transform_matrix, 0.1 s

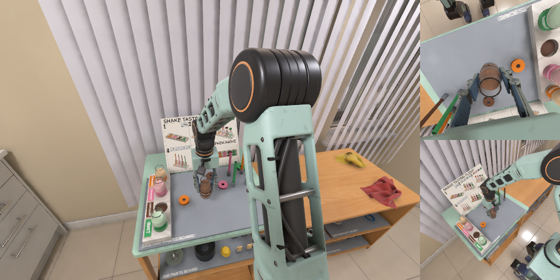R 493 57 128, -1 0 -100, 1 100 0, 50. Base. Camera 7 120 699, 81 -14 -57, -17 -99 0
matrix: -1.000 0.008 -0.008 0.493 0.008 1.000 -0.003 0.057 0.008 -0.003 -1.000 0.128; gripper: 0.050
base: 0.000 0.000 0.000

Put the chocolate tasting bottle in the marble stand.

matrix: -1.000 0.007 -0.006 0.491 0.007 1.000 0.002 0.112 0.006 0.001 -1.000 0.127; gripper: 0.041
